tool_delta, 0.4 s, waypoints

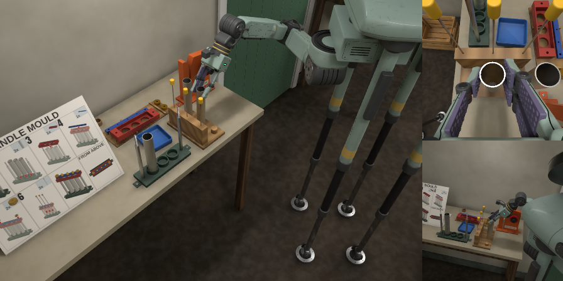R -29 831 1038, -43 78 -46, -72 0 69, 32. Base. Camera 1003, 1 73 69, 100 -1 0

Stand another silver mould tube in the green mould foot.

R595499392498500502492 B500500500
